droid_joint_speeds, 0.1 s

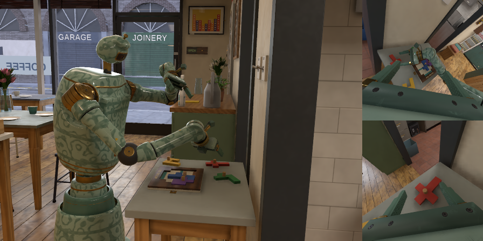R joints 56 7 -35 79 -144 80 -57, 623 42 69, 28 74 -62, 94 -35 0, 85. L joints 78 56 -31 140 107 -84 -104, 447 125 338, 55 -67 -50, -59 -73 34, 110. Torso joints 228. Base. Camera 835 -1454 466, -23 96 -16, 97 24 2

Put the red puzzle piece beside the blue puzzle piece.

[-0.02, -0.07, -0.01, -0.18, 0.03, -0.14, -0.08, 0.59, 0.00, 0.00, 0.00, 0.00, 0.00, 0.00, 0.00, 0.00, 0.000, 0.000, 0.000, 0.00]
